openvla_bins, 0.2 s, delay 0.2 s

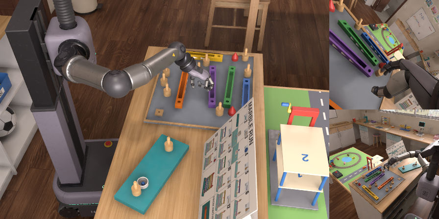R 146 -90 1520, 2 70 71, 98 12 -15, 43, tips 13 12 104, 20 67 106, 5 67 105, -9 34 56. Base. Camera 1961, -3 -70 -71

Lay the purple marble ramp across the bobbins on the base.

142 113 150 127 126 125 137 128 128 128 128 128 128 128 128 128 128 128 128 128 128 128
